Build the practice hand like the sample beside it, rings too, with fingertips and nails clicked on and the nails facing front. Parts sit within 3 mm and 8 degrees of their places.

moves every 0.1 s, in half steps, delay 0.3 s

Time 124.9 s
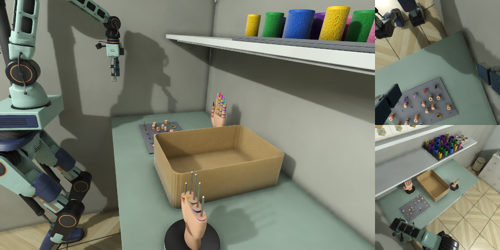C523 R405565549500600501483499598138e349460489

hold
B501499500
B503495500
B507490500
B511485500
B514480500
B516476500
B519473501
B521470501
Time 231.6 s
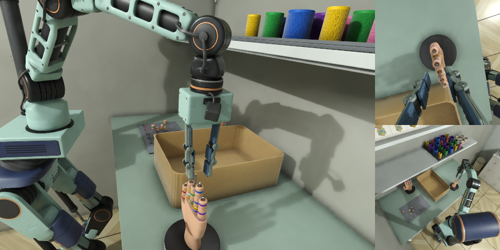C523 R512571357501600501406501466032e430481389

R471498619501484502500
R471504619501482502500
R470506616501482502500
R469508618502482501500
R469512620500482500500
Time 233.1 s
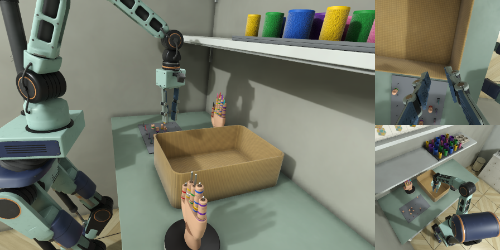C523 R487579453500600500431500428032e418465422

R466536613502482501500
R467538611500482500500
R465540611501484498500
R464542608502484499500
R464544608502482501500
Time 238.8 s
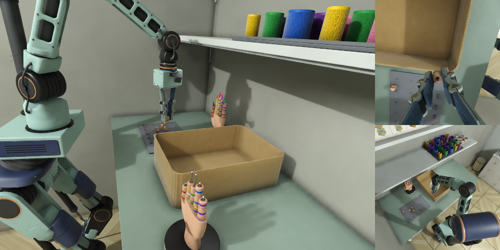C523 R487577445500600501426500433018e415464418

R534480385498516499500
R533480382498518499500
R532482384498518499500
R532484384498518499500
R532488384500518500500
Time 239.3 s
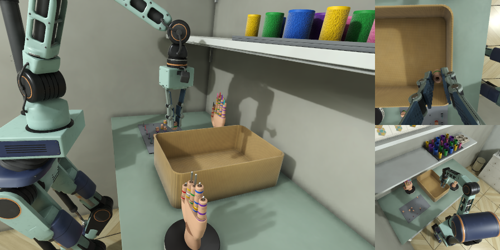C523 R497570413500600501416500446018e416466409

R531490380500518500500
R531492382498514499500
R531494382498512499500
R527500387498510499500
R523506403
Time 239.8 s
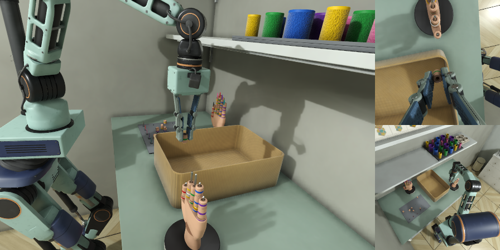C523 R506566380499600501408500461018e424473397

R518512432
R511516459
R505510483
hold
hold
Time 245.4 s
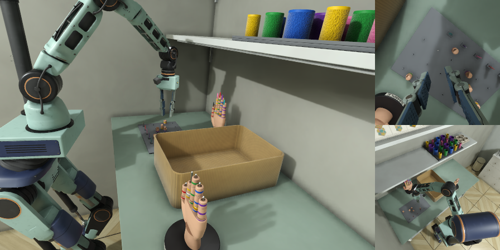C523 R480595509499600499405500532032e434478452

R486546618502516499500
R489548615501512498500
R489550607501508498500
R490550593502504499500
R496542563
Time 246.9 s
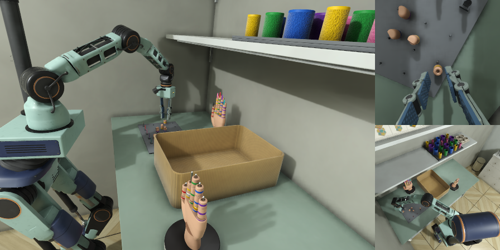C523 R473621557500600500412500547032e438511487

hold
hold
hold
R500500500500500500468
hold
hold
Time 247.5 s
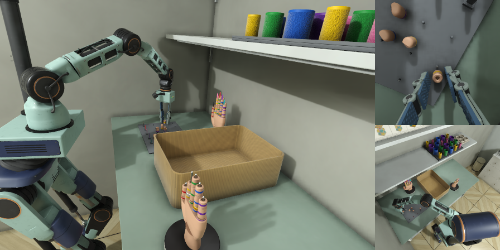C523 R473625557500600500412500547032e439513488

hold
hold
hold
hold
hold
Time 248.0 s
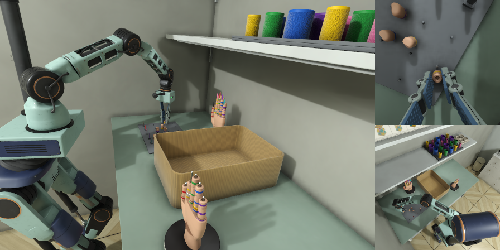C523 R473625557500600500412500547018e439513488

R500486500
R499472496
R495462478
R495460457e500446461
R495450431500498500500e503430441
R495442408499494502500e496418429
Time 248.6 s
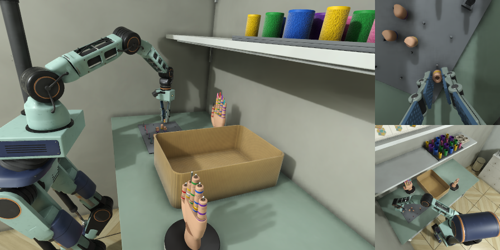C523 R473622556500600500412500547018e438509485

R499440394499490502500e490416421
R502444389498488501500e488426418
R506448388498486501500
R508448389497484503500
R511450385497482503500
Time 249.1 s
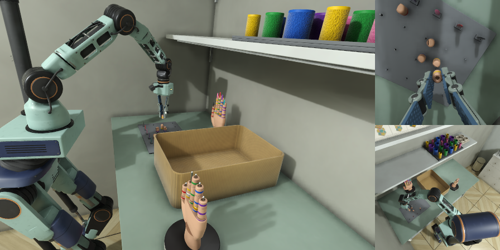C523 R472607533501600501409500542018e436487465

R515454386498482501500
R518458385499484502500
R518458383499484502500
R520460381498482501500
R521464388498482501500
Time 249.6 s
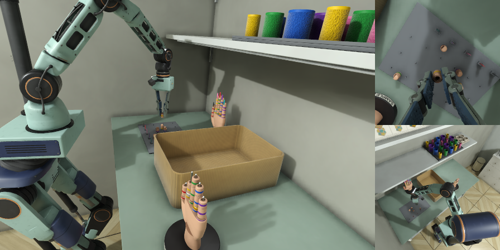C523 R475594503500600501404500528018e428473444

R523466386498484501500
R526468385498484501500
R526470385500484500500
R526472383500482500500
R526472383498482499500
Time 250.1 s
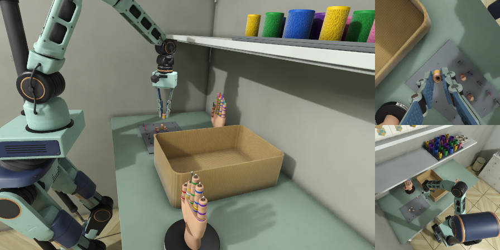C523 R481583471500600501401500512018e418465429

R528474383498484501500
R531476382498484501500
R530478384500482500500
R530480384500482500500
R530482384498484499500
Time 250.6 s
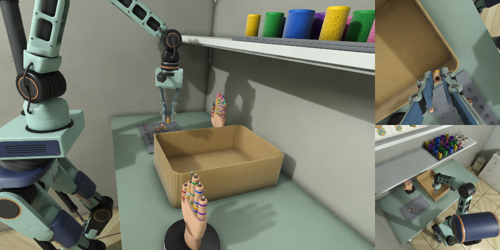C523 R488576441500600501400500497018e414464421

R531486382498484499500
R531486382498482499500
R531488382500482500500
R533490382500484500500
R533494382498486499500e529530444
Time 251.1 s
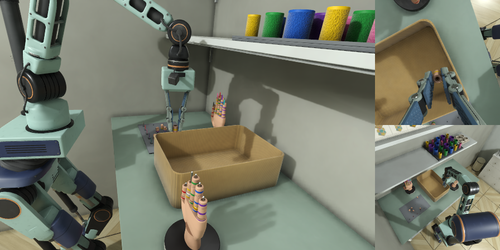C523 R497571409500600501402500481018e416466412

R532498384498488499500
R530502392
R525508403499498498500
R518512432499498498500
R511514457
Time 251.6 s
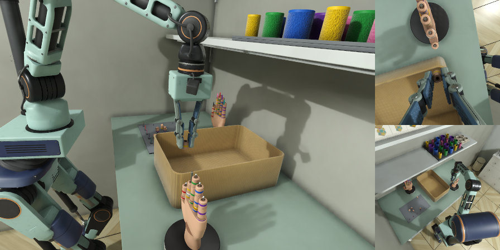C523 R507569373499600501406499467018e426476394

R505510483
R502502494
hold
hold
R499512502
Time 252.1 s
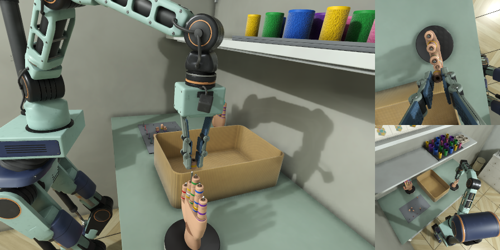C523 R510571360500600500406500466018e430481389

R499524504501500498500
R499532502
R500534500
R502536501
R502530501
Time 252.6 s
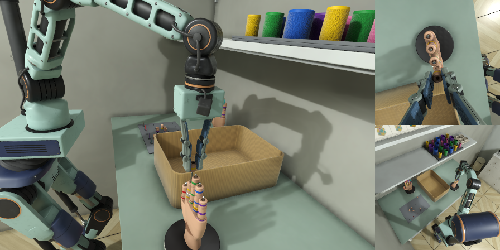C523 R510575360501600500406501466018e430481388

R499516502
R499506502
hold
hold
hold
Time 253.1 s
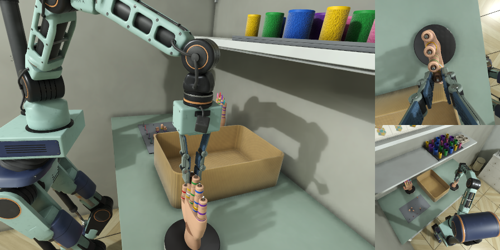C523 R510582360501600500406501466018e431483388

R502500501500500500514
hold
hold
hold
hold
hold
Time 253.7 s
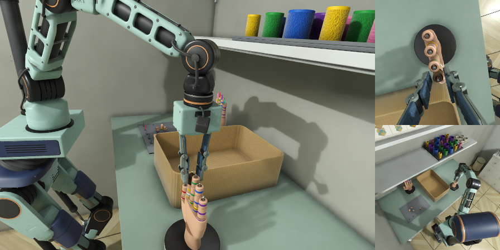C523 R510582360501600500406501466032e431483388

R500482500
R499466502
R496464514
R491476529
R485484556500502500500
R480488586500504500500
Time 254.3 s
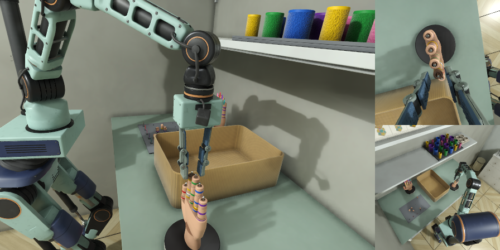C523 R510577360501600500406501466032e430482388

R472490608500510500500
R469494618500518500500
R468498622502524501500
R469500620501526502500
R468502622501526502500
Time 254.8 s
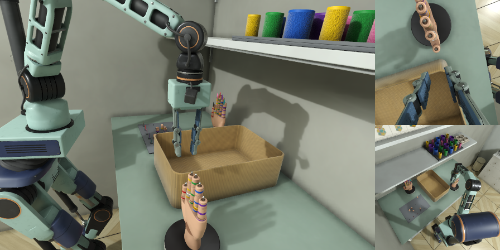C523 R504573385502600500404502474032e422471401

R468506622500526500500
R468508622500526500500
R469508620502526501500
R468512622502528501500
R469514620502528501500
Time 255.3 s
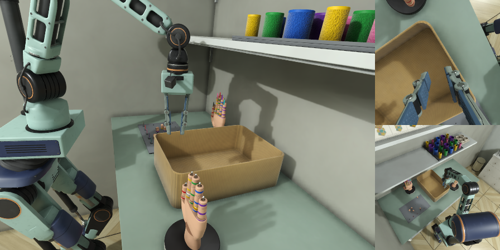C523 R495574418501600499400501498032e415465415

R469516620502526501500
R469520620502526501500
R469524618500526500500
R469526618499528502500
R469528618502528501500
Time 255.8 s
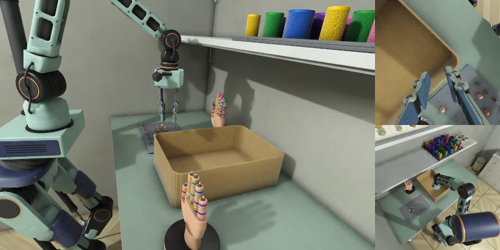C523 R486578452501600500403501523032e414463425

R470532616502526501500
R470536616502526501500
R472540617502528499500
R471546612502528499500
R471550610502526501500
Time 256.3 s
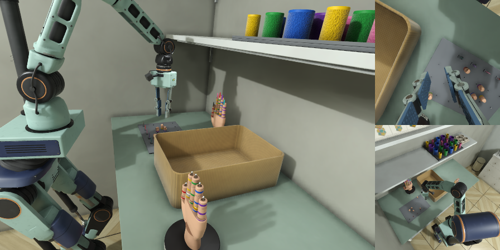C523 R477587484500600499412500547032e422468437

R472558608502524501500
R473564605502522499500
R477566589502514499500
R483568574502508499500
R489558549
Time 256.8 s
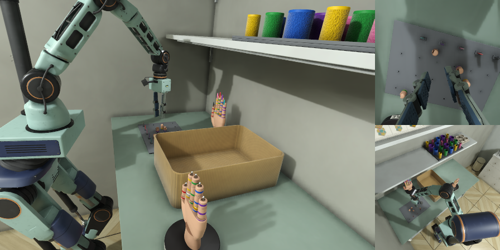C523 R469602514499600500425500567032e430478457

R494540523
R498520508
R501506502500500500500
hold
hold
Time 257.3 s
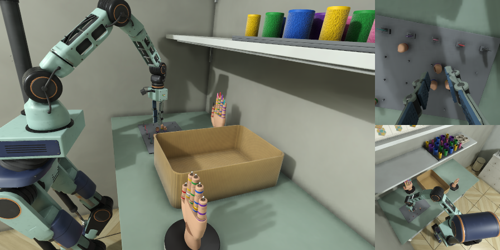C523 R466615526500600500428500569032e434487468

R499510498
R497522497
R497534497e514516504
R499538498
R500534500
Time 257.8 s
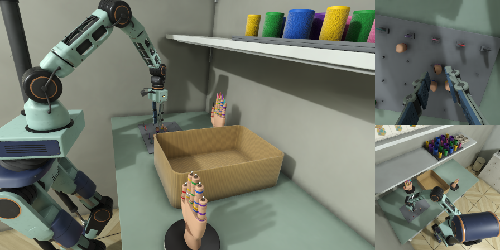C523 R465617526500600500428500569032e435488469

R500522500
R500510500
hold
R500500500
hold
